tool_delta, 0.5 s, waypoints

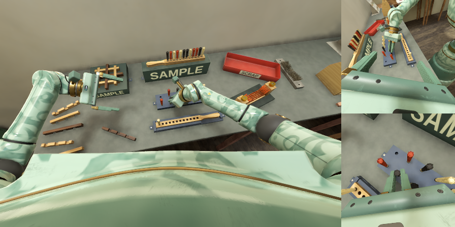R 5 613 392, -48 81 33, 53 -4 85, 14. L -212 437 303, 89 44 9, -10 38 -92, 110. Camera 678, 0 90 45, 100 0 0

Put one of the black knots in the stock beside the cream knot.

R516493474508500489498 L500500500
